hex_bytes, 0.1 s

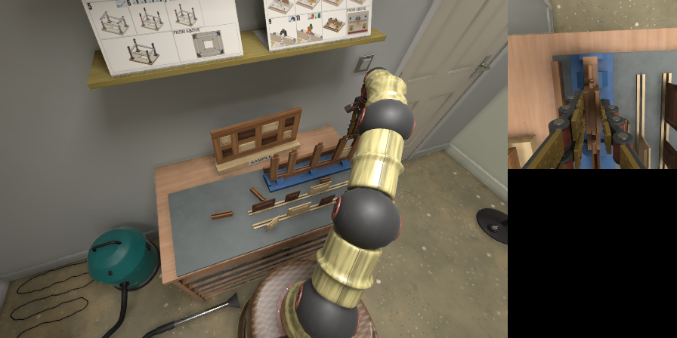R 474 703 758, 8 100 3, 32 0 -95, 17. Camera 945, 0 79 61, 100 0 0

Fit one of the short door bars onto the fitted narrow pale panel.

80580481F800800800EE2
